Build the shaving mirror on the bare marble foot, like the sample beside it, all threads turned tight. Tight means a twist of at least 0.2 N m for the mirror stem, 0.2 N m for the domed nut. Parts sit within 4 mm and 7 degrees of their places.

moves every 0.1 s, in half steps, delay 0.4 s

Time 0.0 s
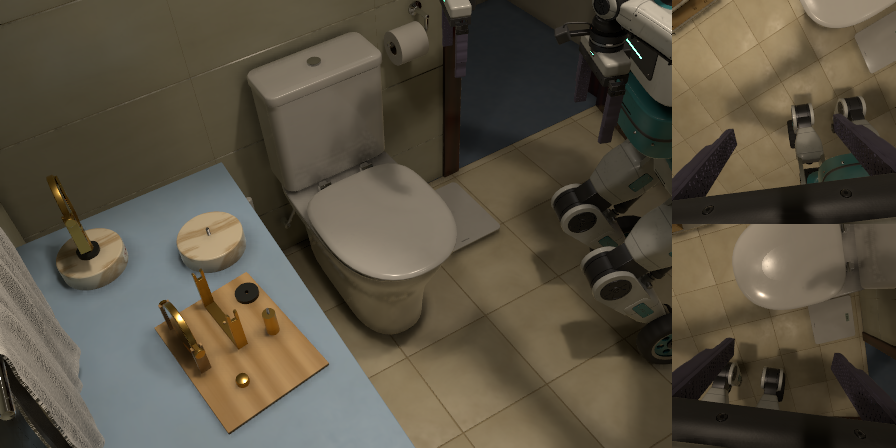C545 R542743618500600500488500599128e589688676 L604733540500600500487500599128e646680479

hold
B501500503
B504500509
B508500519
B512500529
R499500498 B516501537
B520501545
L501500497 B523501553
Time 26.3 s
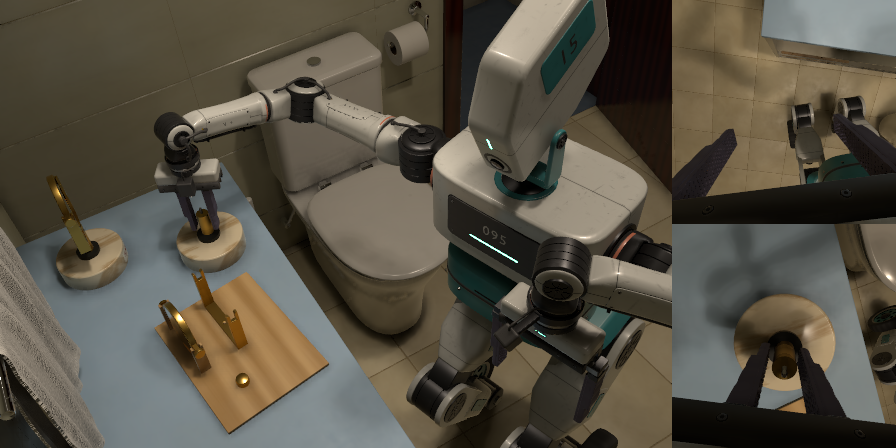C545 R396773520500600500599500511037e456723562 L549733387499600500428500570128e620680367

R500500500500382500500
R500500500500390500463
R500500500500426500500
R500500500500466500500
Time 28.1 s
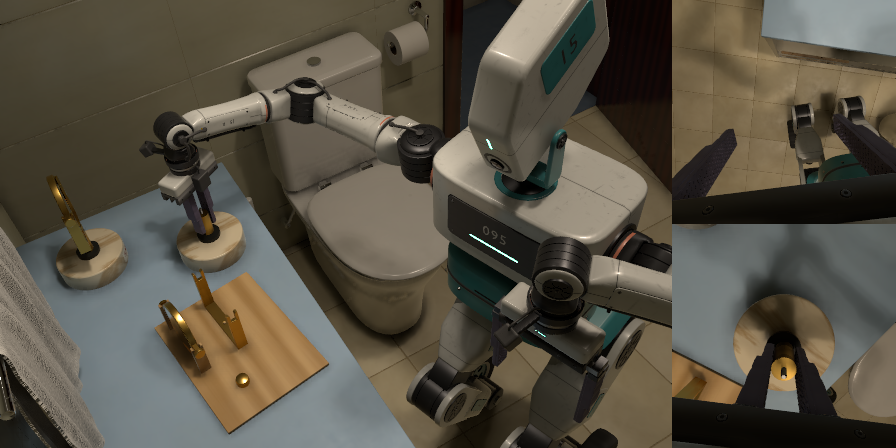C545 R396773520500600500567500575027e456723561 L549733387499600500428500570128e620680367

R499500498500608500500
R499500498500606500500
R499500498500606500500
R497500497500608500500
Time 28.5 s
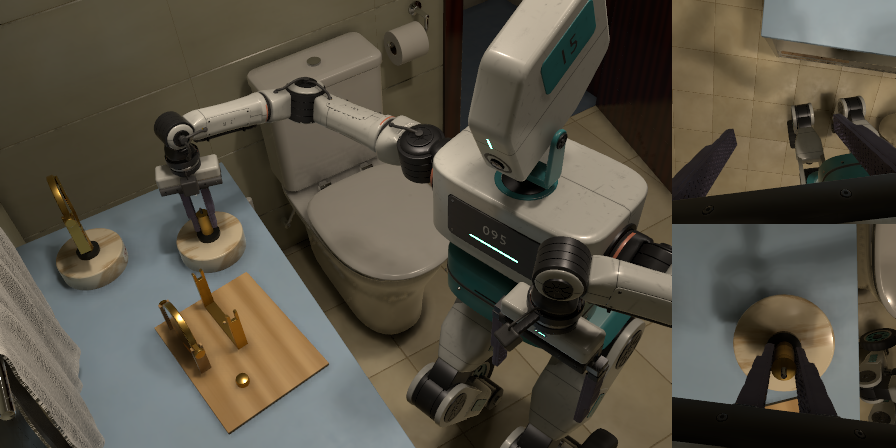C545 R396773521500600500599500512027e456723562 L549733387499600500428500570128e620680367

R497500497500608500500
R497500499500608500500
R497500499500608500500
R497500499500608500500
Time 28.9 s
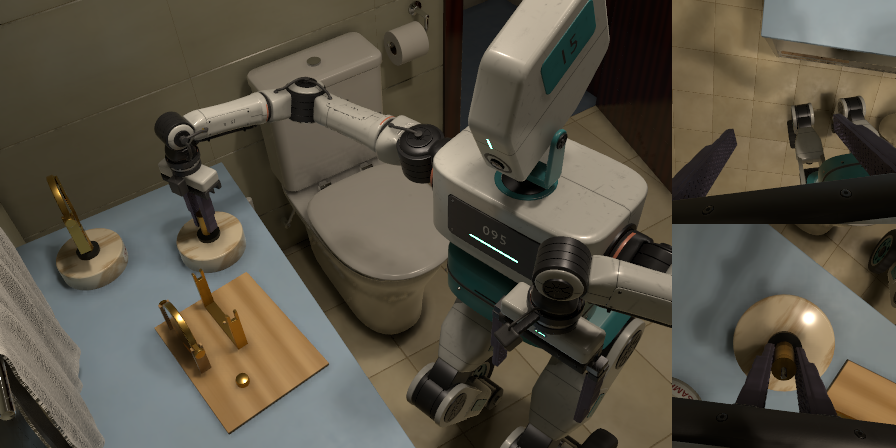C545 R396773521500600500577500436027e456723562 L549733387499600500428500570128e620680367

R497500499500608500500
R497500499500608500500
R497500499500608500500
R497500499500608500500
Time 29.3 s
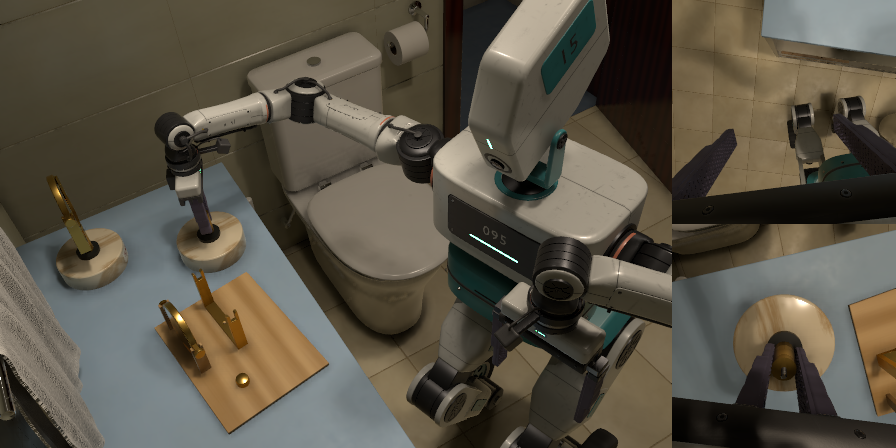C545 R396773520500600500505500400027e456723562 L550733387499600500428500570128e620680367

R497500499500608500500
R498500501500608500500
R498500501500608500500
R498500501500610500500
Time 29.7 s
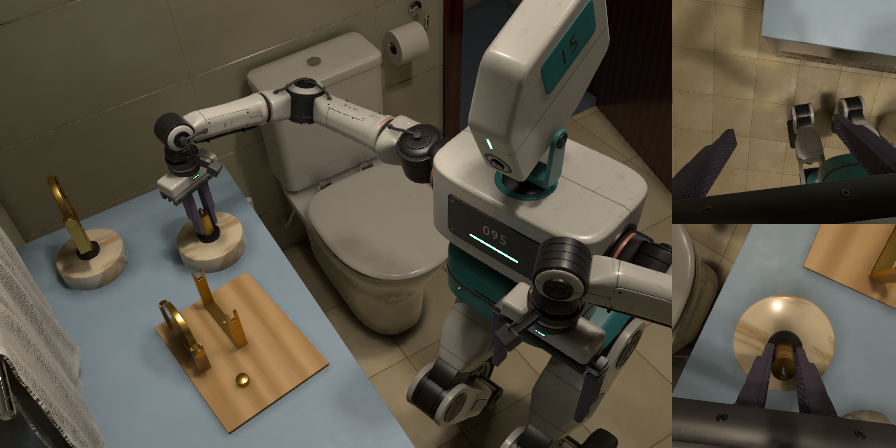C545 R396773520500600500430500428027e456723561 L549733387499600500428500570128e620680367

R498500501500602500510
R498500501500568500500
R498500501500534500500
hold
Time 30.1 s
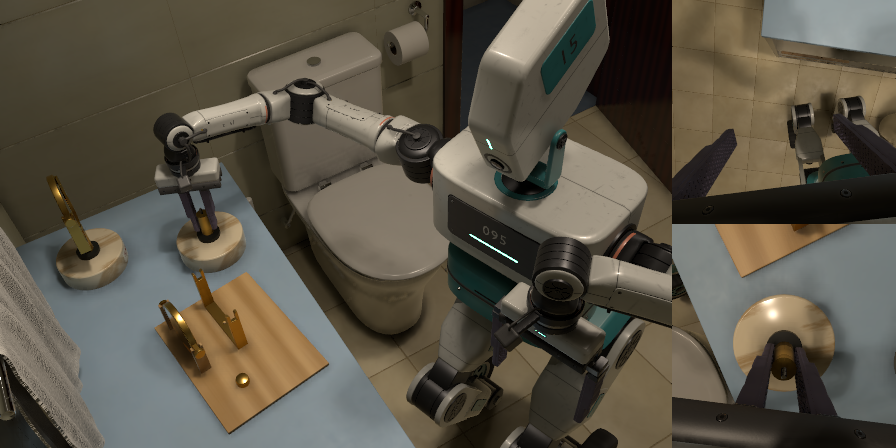C545 R396773520500600500401500513027e456724561 L549733387499600500428500570128e620680367

hold
R500500500500500500500
hold
hold
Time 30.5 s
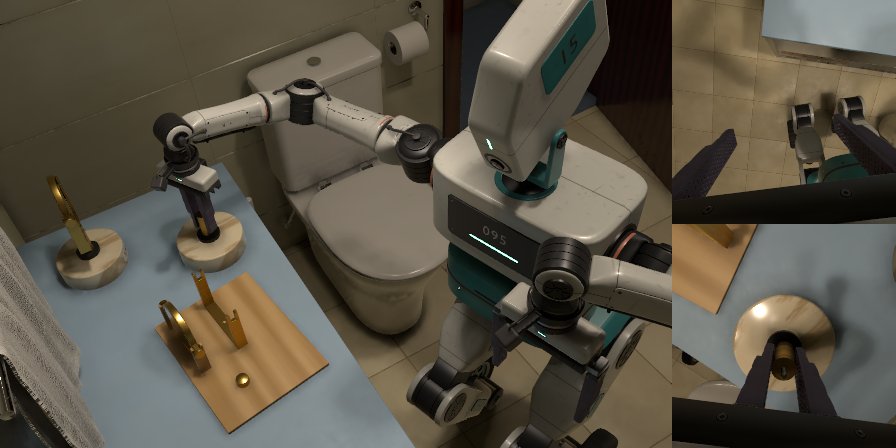C545 R396773520500600500415500553027e456724561 L549733387499600500428500570128e620680367

hold
R500500500500450500500
R500500500500400500500
R500500500500384500500
R500500500500384500500
R500500500500384500500
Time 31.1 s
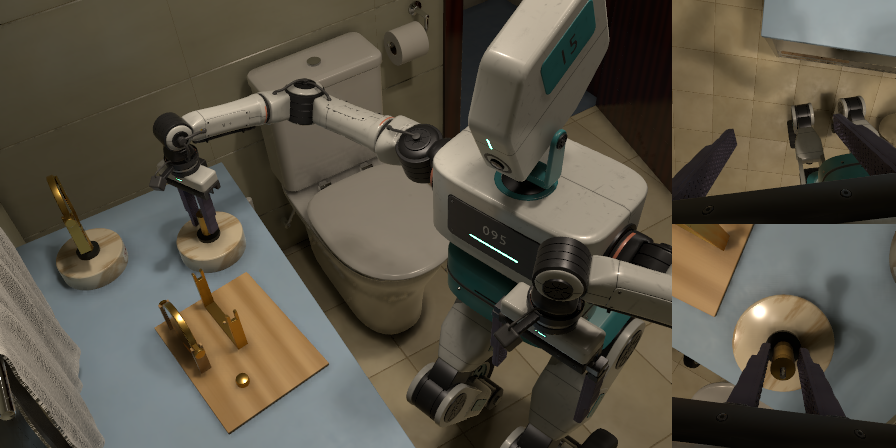C545 R395773520500600500413500550037e456724561 L549733387499600500428500570128e620680367

R500500500500384500500
R500500500500384500500
R500500500500382500500
R500500500500382500500
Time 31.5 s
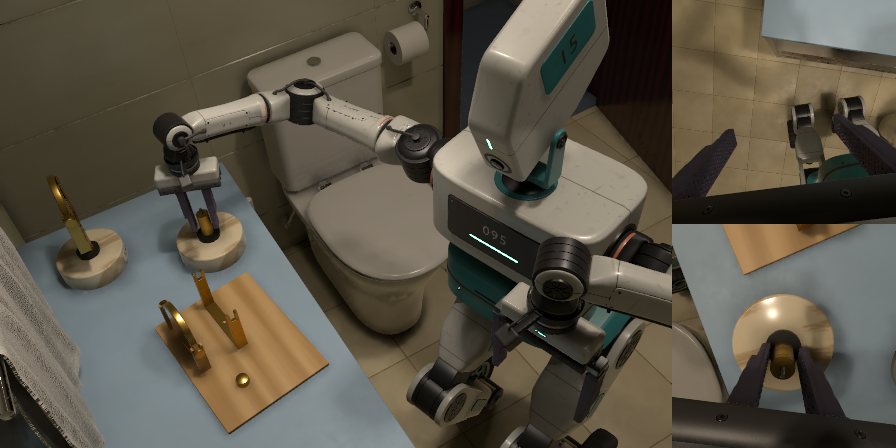C545 R395773520500600500406500466037e456724561 L549733387499600500428500570128e620680367

R500500500498384501500
R500500500498384501500
R500500500500384500500
R500500500500384500500
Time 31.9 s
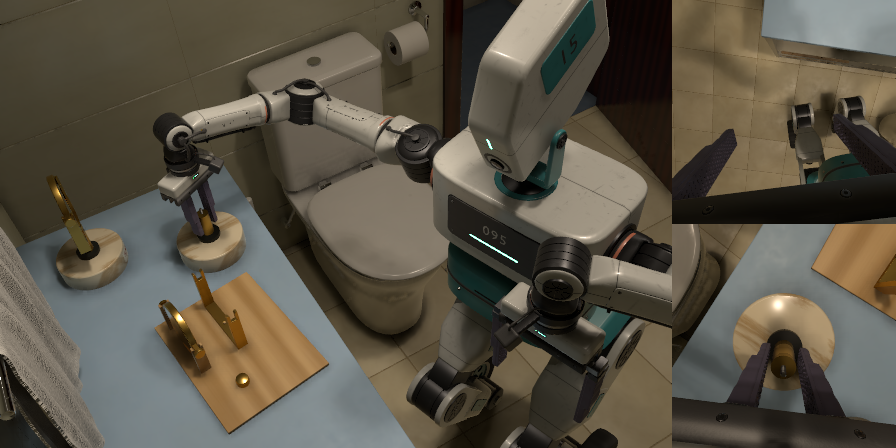C545 R395773520500600500457500410037e456724561 L549733387499600500428500570128e620680367

R500500500500384500500
R500500500500384500500
R502500499500382500500
R500500500500382500500
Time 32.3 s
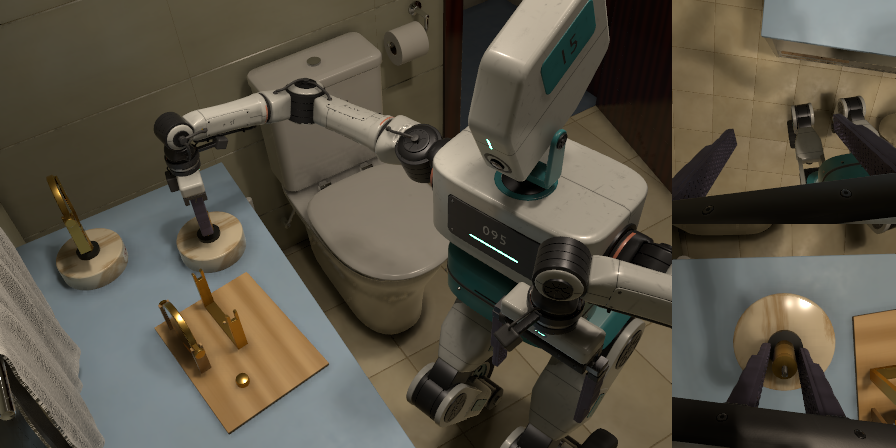C545 R396773520500600500543500410037e456724561 L549733387499600500428500570128e620680367

R500500500500384500500
R500500500500384500500
R500500500500384500500
R500500500500384500500
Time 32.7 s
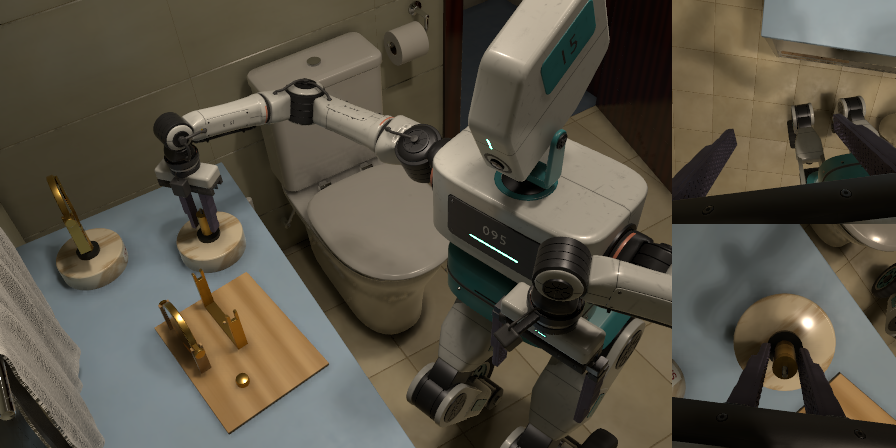C545 R396773520500600500599500488037e456724561 L549733387499600500428500570128e620680367

R500500500500384500500
R500500500500384500500
R500500500500390500463
R500500500500426500500
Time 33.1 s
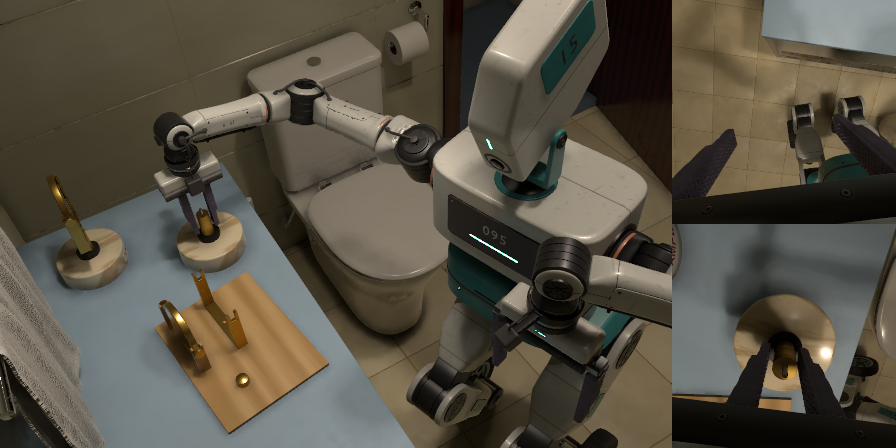C545 R396773520500600500579500561037e456724561 L549733387499600500428500570128e620680367

R500500500500464500500
hold
hold
hold
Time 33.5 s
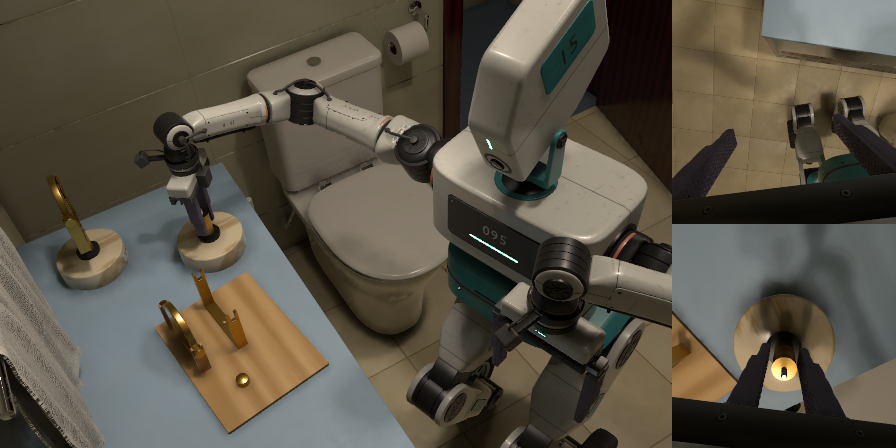C545 R396773520500600500498500600037e456724561 L549733387499600500428500570128e620680367

hold
hold
R500500500500548500500
R500500500500598500500
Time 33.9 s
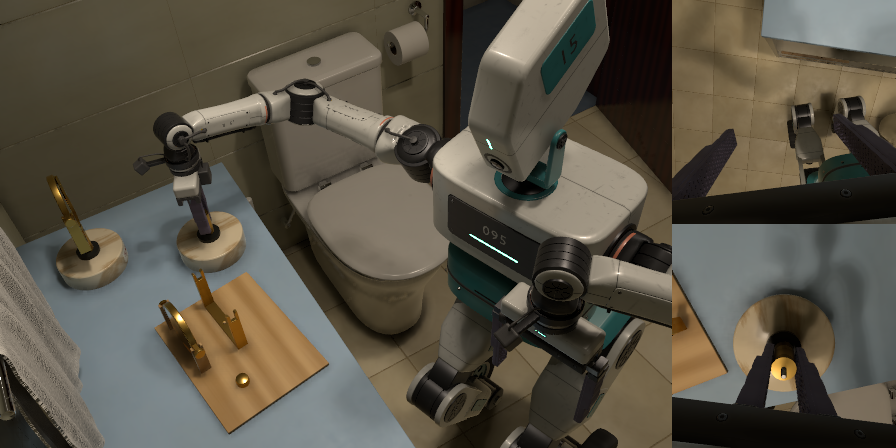C545 R396773520500600500489500599027e456724561 L549733387499600500428500570128e620680367

R500500500500616500500
R500500500500616500500
R499500498500616500500
R499500498500616500500
R499500498500616500500
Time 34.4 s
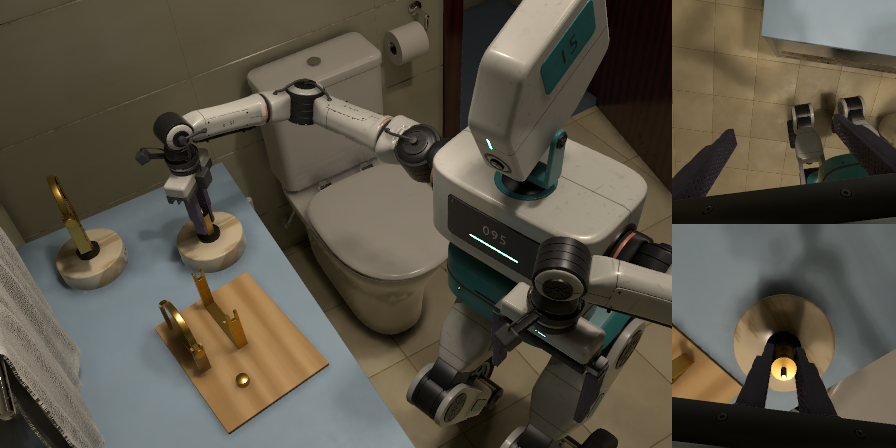C545 R396773520500600500535500594027e456724561 L549733387499600500428500570128e620680367

R499500498500618500500
R499500498500618500500
R499500498500616500500
R499500498500616500500
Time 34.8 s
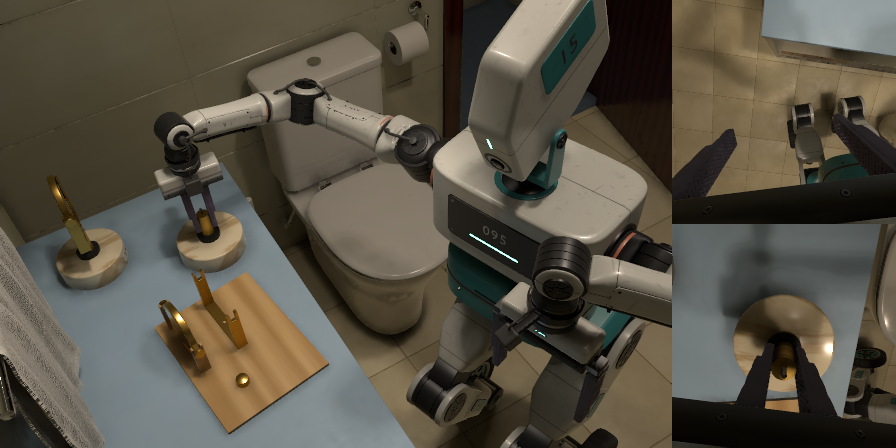C545 R396773521500600500595500532027e456724561 L549733387499600500428500570128e620680367

R499500498500616500500
R497500499500616500500
R497500499500616500500
R497500499500618500500
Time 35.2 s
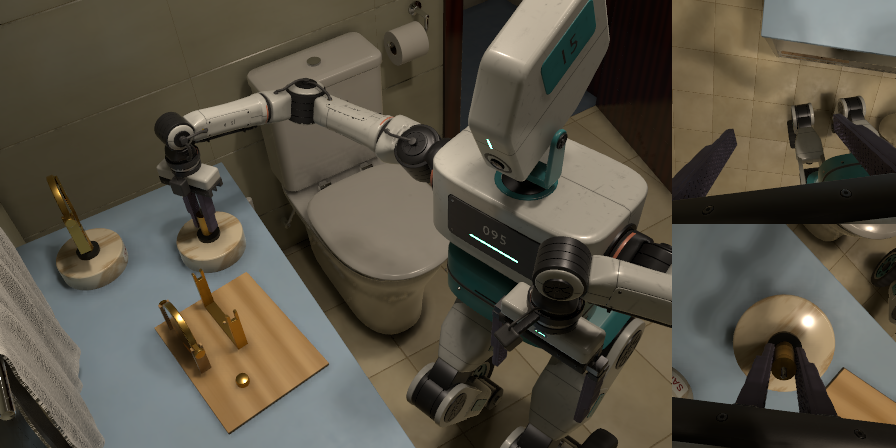C545 R396773521500600500578500437027e456724562 L549733387499600500428500570128e620680367

R497500499500618500500
R497500499500616500500
R497500499500616500500
R497500499500618500500
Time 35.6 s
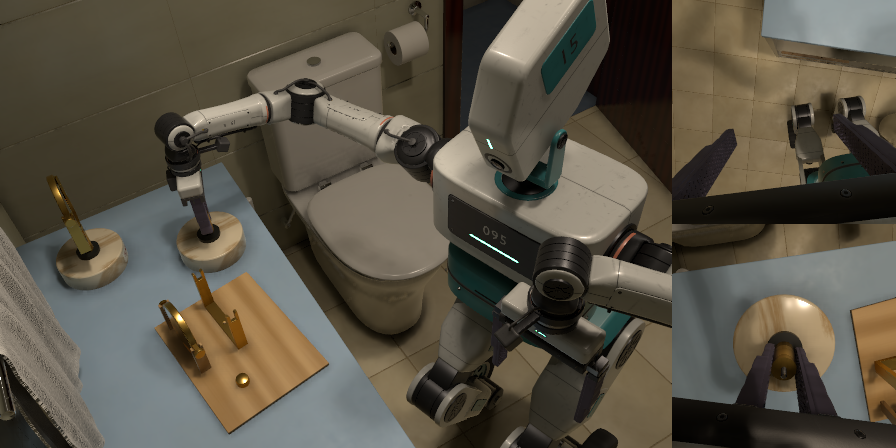C545 R396773520500600500500500400027e456724561 L550733387499600500428500570128e620680367

R497500499500618500500
R498500501500616500500
R498500501500616500500
R498500501500618500500
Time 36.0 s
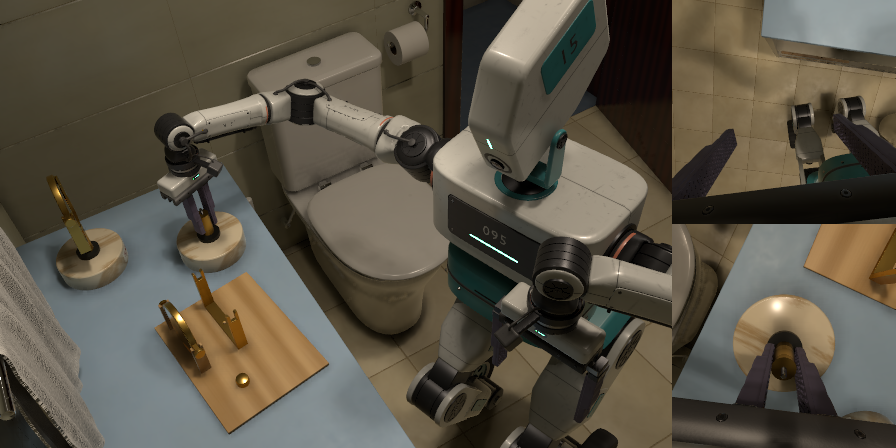C545 R396773520500600500430500428027e456724561 L549733387499600500428500570128e620680367

R498500501500610500510
R498500501500574500500
R498500501500536500500
hold
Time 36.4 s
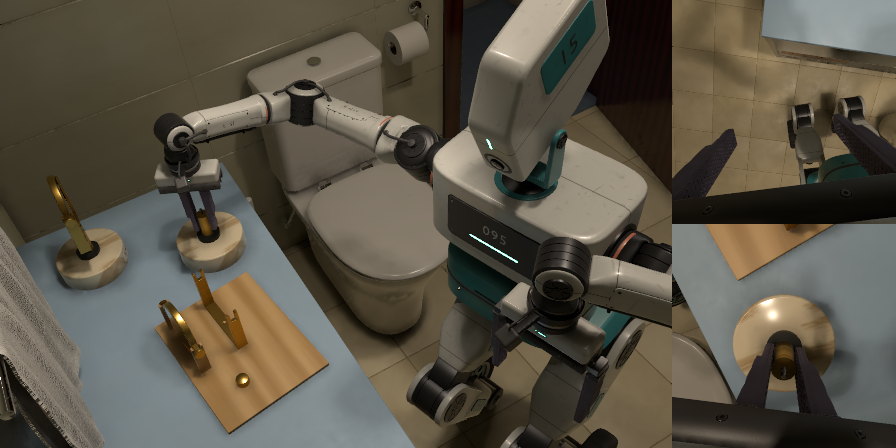C545 R396773520500600500402500521027e456724561 L549733387499600500428500570128e620680367

R502500499500502500500
hold
hold
hold
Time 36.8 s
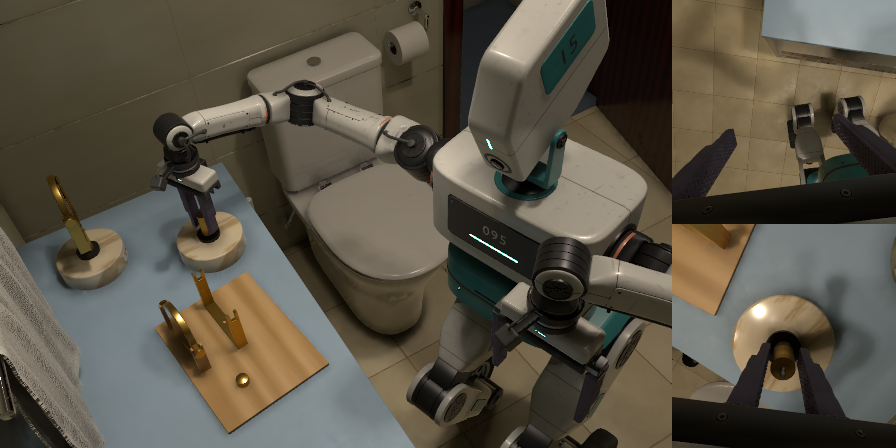C545 R395773520500600500416500554037e456725561 L549733387499600500428500570128e620680367

hold
R500500500500450500500
R500500500500400500500
R500500500500386500500
R500500500500384500500
R500500500500382500500
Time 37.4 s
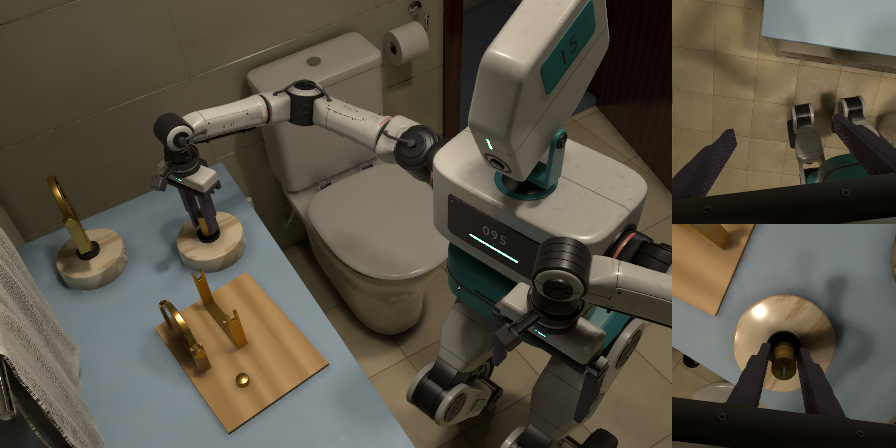C545 R396773520500600500416500554037e456724561 L549733387499600500428500570128e620680367

R498500501500384500500
R498500501500384500500
R500500500500384500500
R500500500500384500500
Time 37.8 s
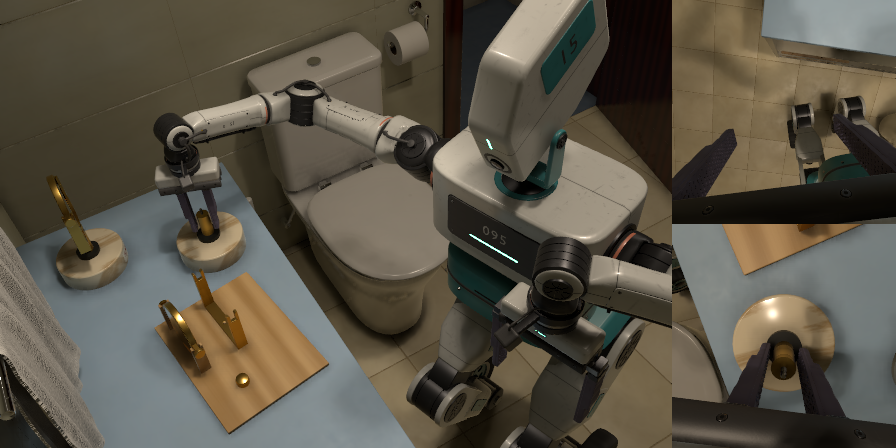C545 R396773520500600500403500476037e456725561 L549733387499600500428500570128e620680367

R500500500498382501500
R500500500498382501500
R500500500500384500500
R500500500500384500500
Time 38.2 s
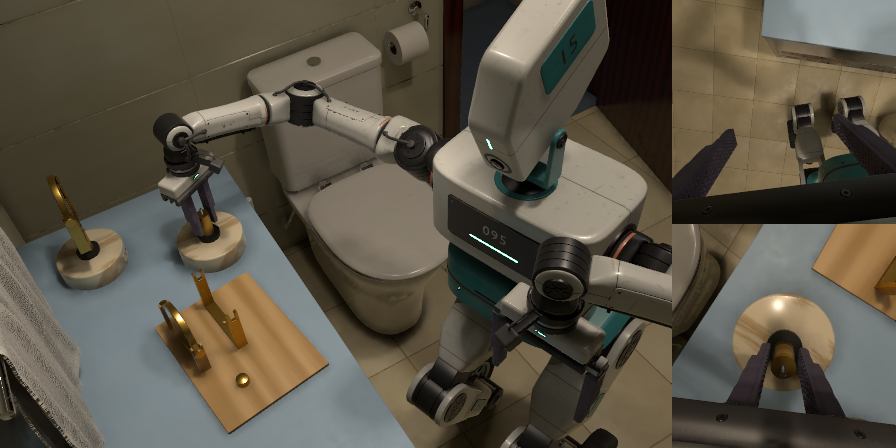C545 R396773520500600500458500409037e456725561 L549733387499600500428500570128e620680367

R500500500500384500500
R500500500500384500500
R500500500500384500500
R500500500500384500500
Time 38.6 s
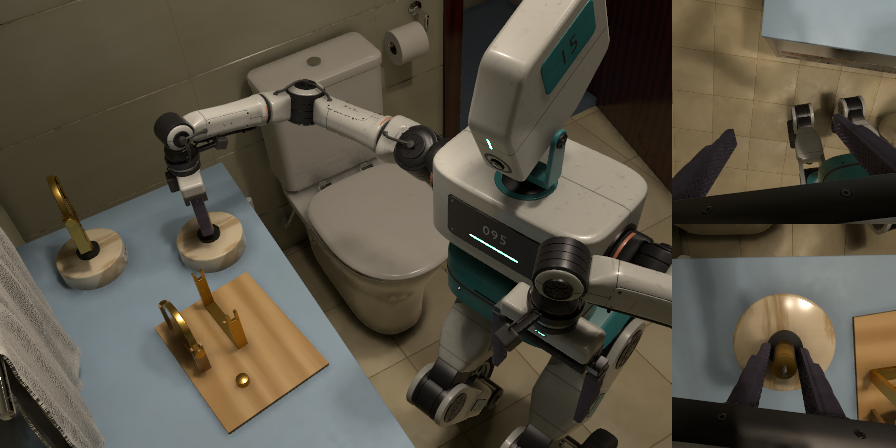C545 R396773520500600500544500410037e456725561 L549733387499600500428500570128e620680367

R500500500500382500500
R500500500500382500500
R500500500500384500500
R500500500500384500500
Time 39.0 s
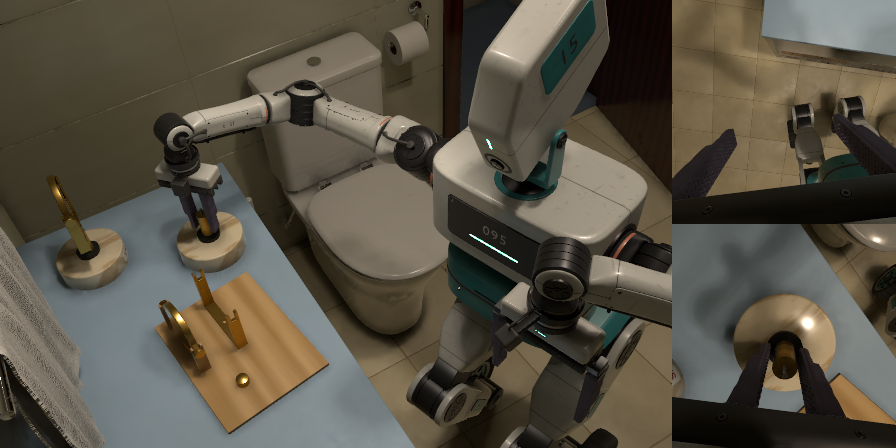C545 R396773520500600500599500488037e456725561 L549733387499600500428500570128e620680367

R500500500500384500500
R500500500500384500500
R500500500500390500463
R500500500500426500500
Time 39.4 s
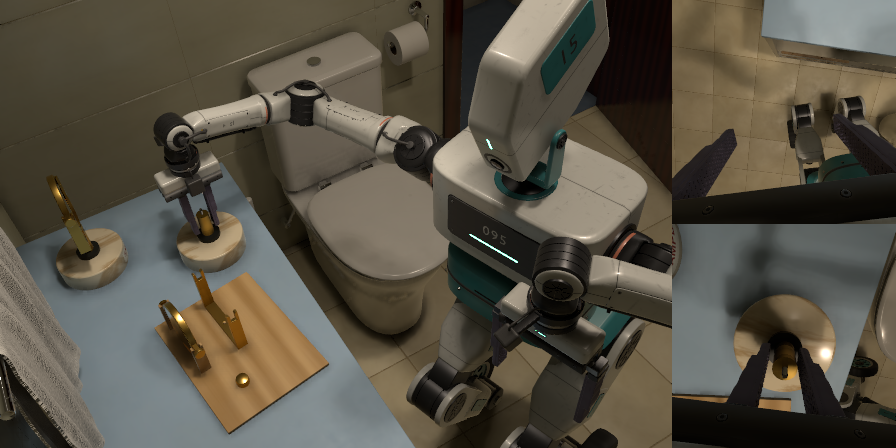C545 R396773520500600500572500570037e456725561 L549733387499600500428500570128e620680367

R500500500500466500500
R500500500500488500500
hold
hold
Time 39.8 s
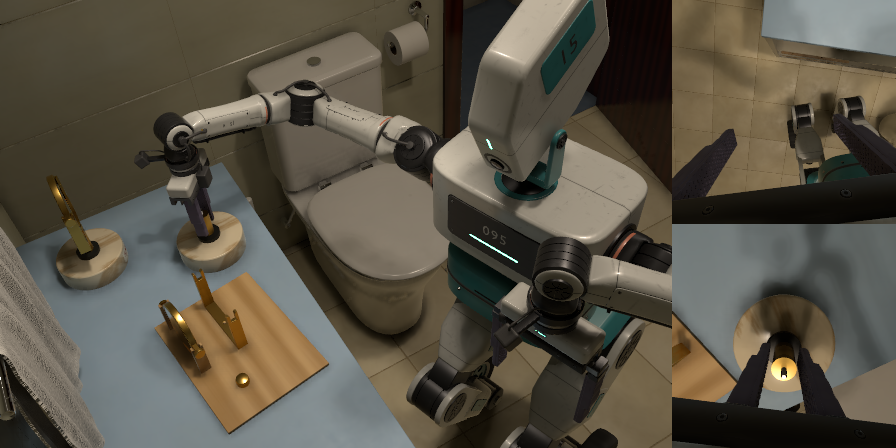C545 R396773520500600500504500600037e456725561 L549733387499600500428500570128e620680367

hold
hold
R500500500500546500500
R500500500500592500500
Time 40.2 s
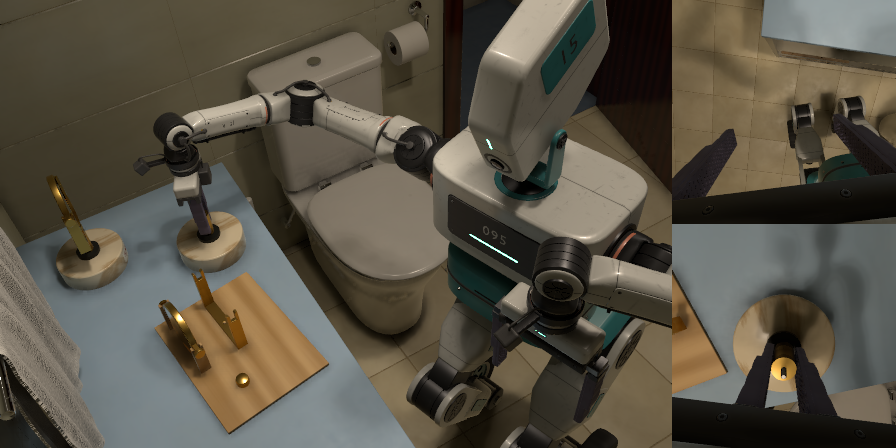C545 R396773520500600500488500599026e456725561 L549733387499600500428500570128e620680367

R500502500500606500500
R500502500500606500500
R499500498500608500500
R499500498500608500500
R499500498500608500500
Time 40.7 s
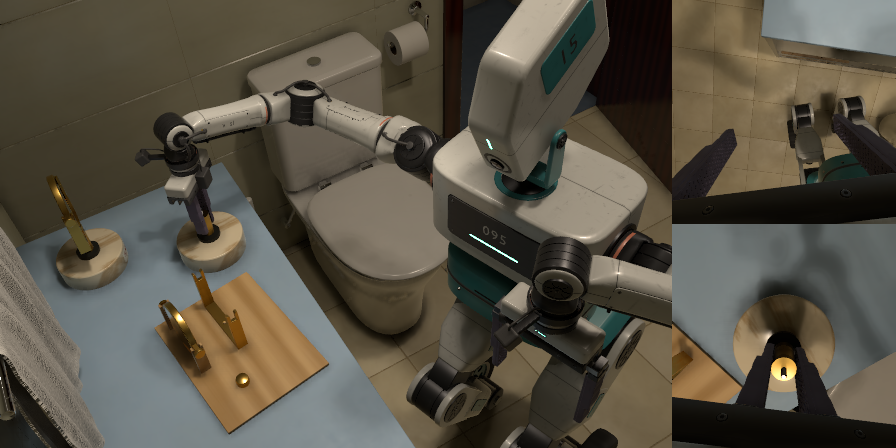C545 R396773520500600500541500591026e456725561 L549733387499600500428500570128e620680367

R499500498500608500500
R499500498500608500500
R498500496500606500500
R498500496500606500500
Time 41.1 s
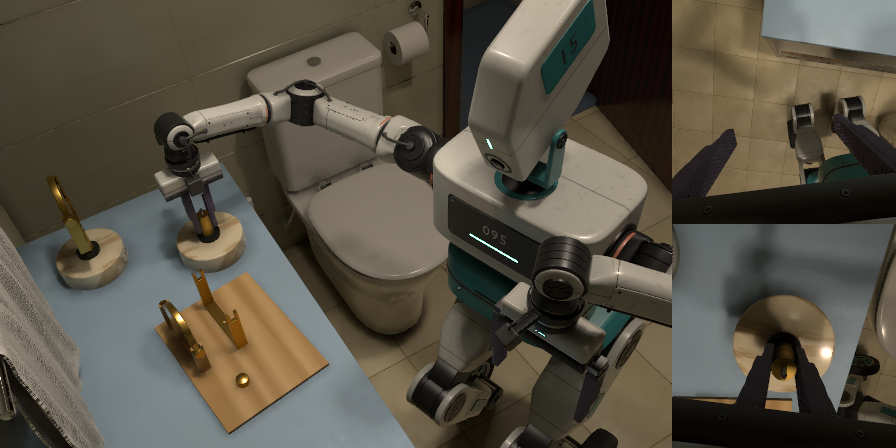C545 R396773521500600500595500532026e456725561 L549733387499600500428500570128e620680367

R498500496500608500500
R497500497500608500500
R497500497500608500500
R497502497500608500500
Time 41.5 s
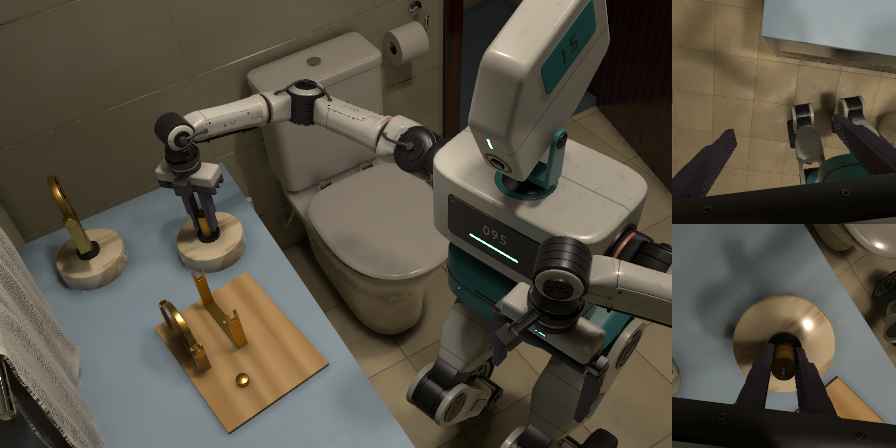C545 R396774521500600500592500462026e456725561 L550733387499600500428500570128e620680367

R497502497500608500500
R497500499500608500500
R496500500500608500500
R496500500500608500500
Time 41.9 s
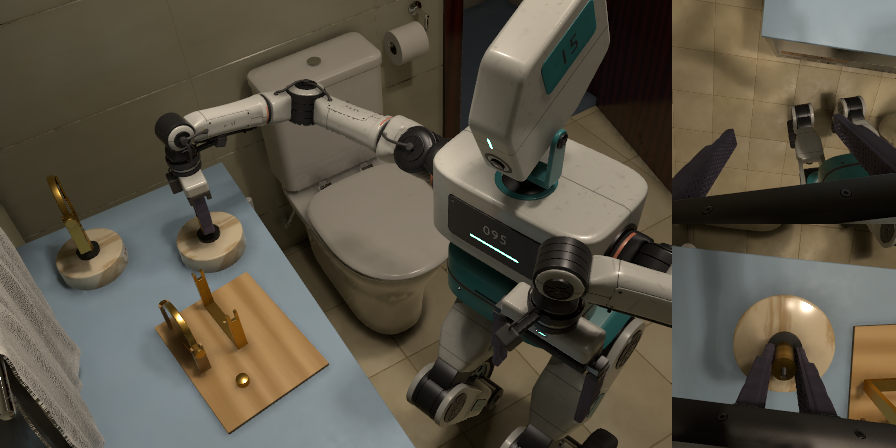C545 R396774520500600500535500406026e456725561 L550733387499600500428500570128e620680367

R496500500500608500500
R496500500500608500500
R496500502500608500500
R496500502500608500500
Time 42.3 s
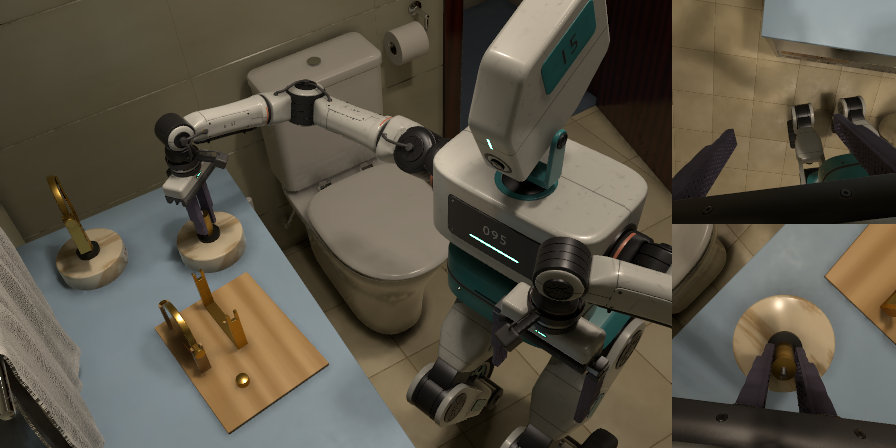C545 R396774520500600500446500416026e456725561 L550733387499600500428500570128e620680367

R498500501500608500500
R498500501500608500500
R498502501500602500511
R498500501500570500500
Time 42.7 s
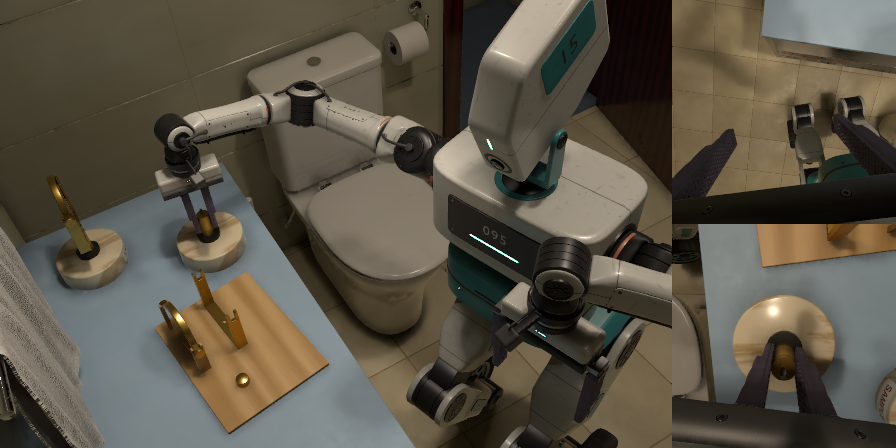C545 R396774520500600500402500482026e456725561 L550733387499600500428500570128e620680367

R498500501500532500500
R500500500500510500500
hold
R500500500500500500500
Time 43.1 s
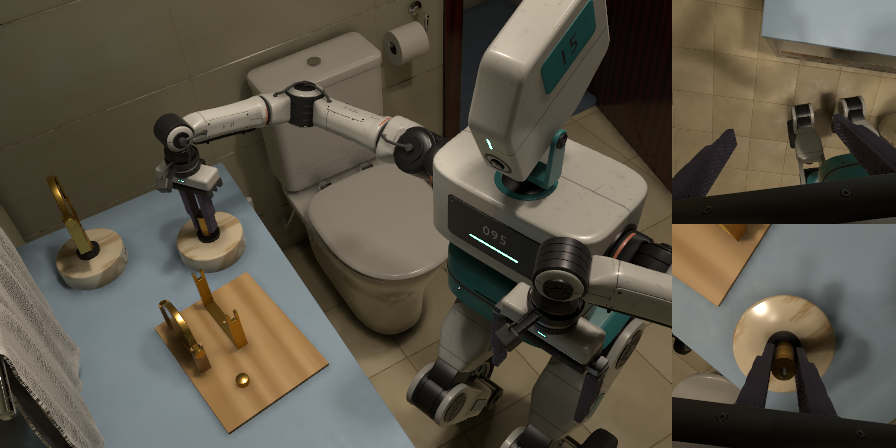C545 R396774520500600500411500546030e456725561 L549733387499600500428500570128e620680367

hold
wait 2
R500500500500454500500
R500500500500408500500
R500500500500394500500
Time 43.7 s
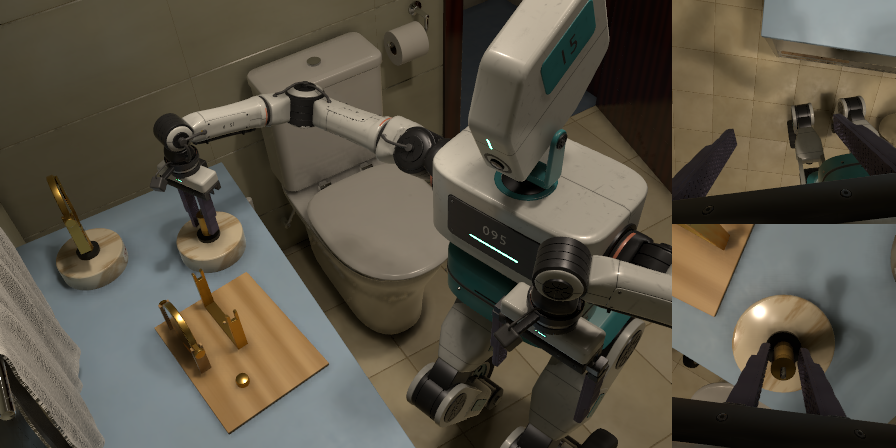C545 R395774520500600500416500554037e456725561 L549733387499600500428500570128e620680367

R500500500500392500500
R500500500500390500500
R500500500500392500500
R500500500500392500500
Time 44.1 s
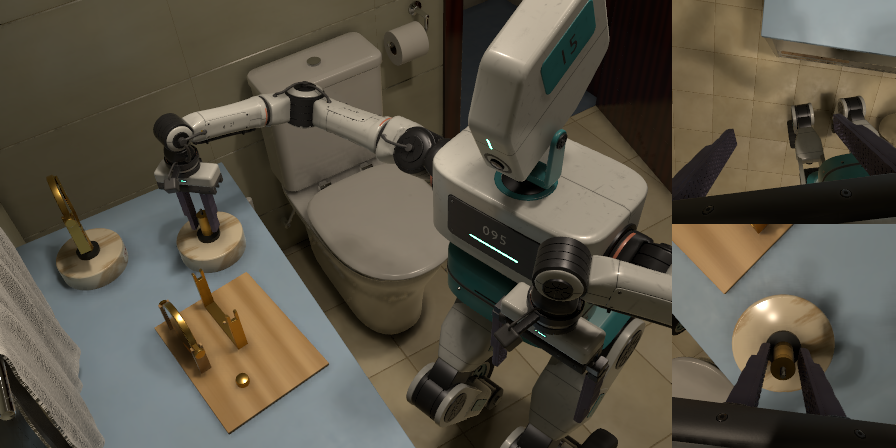C545 R396774520500600500401500512037e456725561 L549733387499600500428500570128e620680367

R500500500500392500500
R500500500500392500500
R500500500500392500500
R500500500498392501500
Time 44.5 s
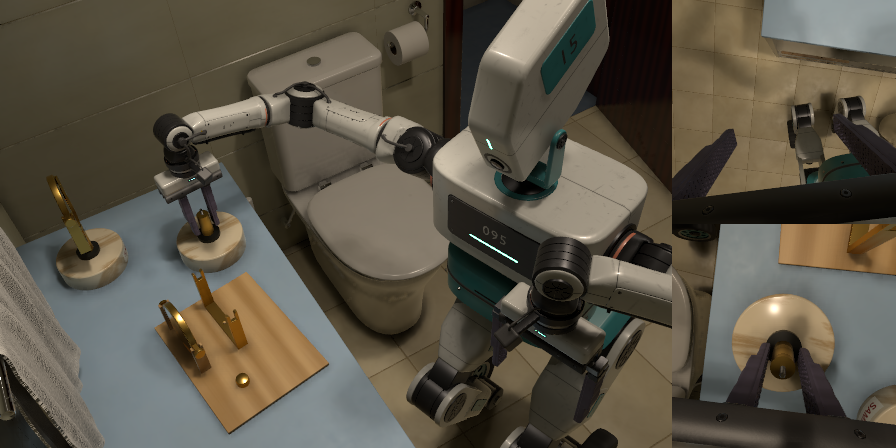C545 R396774520500600500431500428037e456726561 L549733387499600500428500570128e620680367

R500500500498392501500
R500500500500392500500
R500500500500390500500
R500500500500390500500
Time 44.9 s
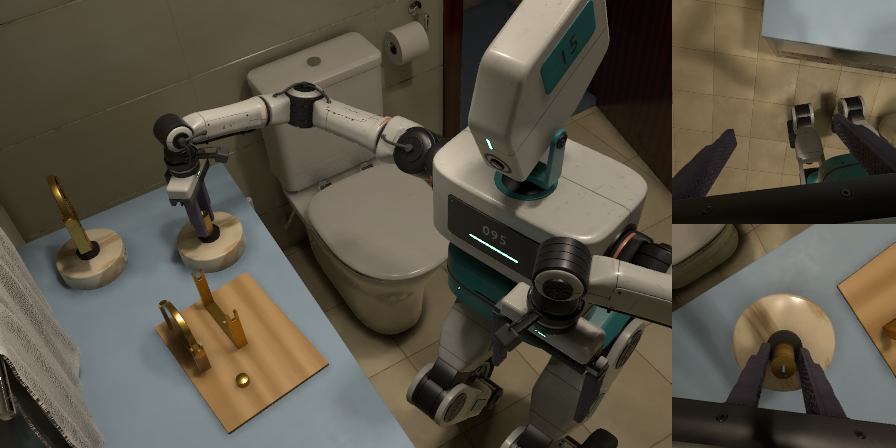C545 R396774520500600500496500400037e456726561 L549733387499600500428500570128e620680367

R500500500500392500500
R500500500500392500500
R500500500500392500500
R500500500500392500500
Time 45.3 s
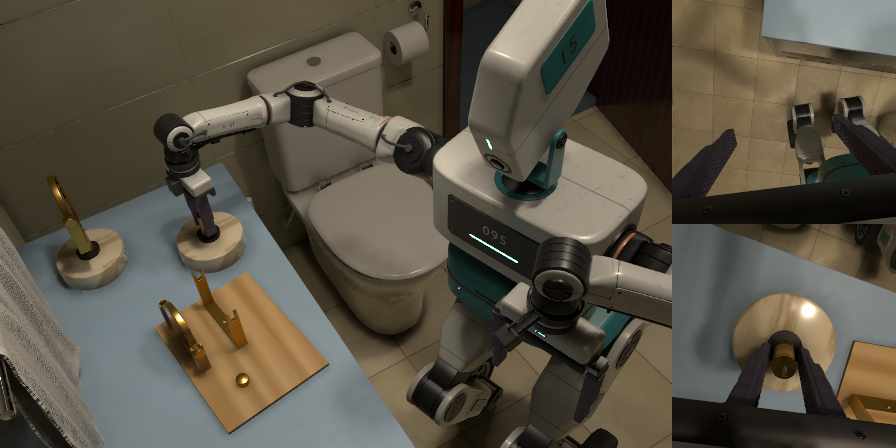C545 R396774520500600500571500430037e456725561 L549733387499600500428500570128e620680367

R500500500500392500500
R500500500500392500500
R500500500500392500500
R500500500500392500500
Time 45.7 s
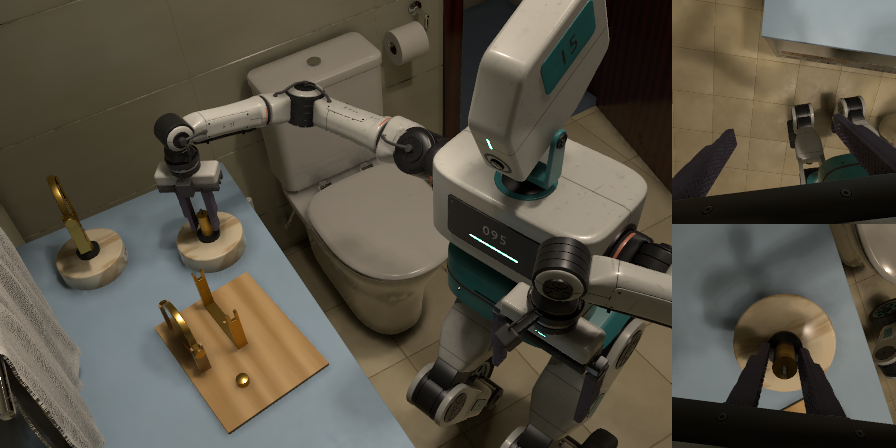C545 R396774520500600500600500505037e456725561 L549733387499600500428500570128e620680367

R500500500500398500463
R500500500500430500500
R500500500500466500500
hold
